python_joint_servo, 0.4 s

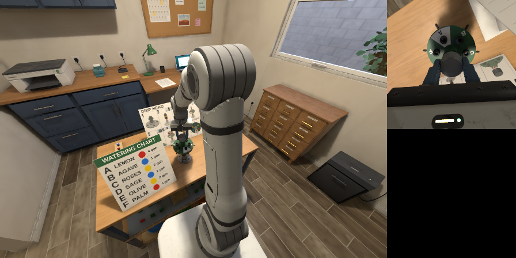R joints 1 14 118 0 48 -166, 496 -6 211, 0 0 -100, 25 97 0, 40. Torso joints 506. Base. Camera 1 120 743, 68 -27 -68, -36 -93 0
arm.servo_j([0.014, 0.248, 2.056, 0.002, 0.833, -2.900])
arm.gripper.move(0.040)
torso.move(0.506)
base.move(0.000, 0.000, 0.000)

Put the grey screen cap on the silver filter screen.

arm.servo_j([0.015, 0.264, 2.065, 0.003, 0.808, -2.901])
arm.gripper.move(0.034)
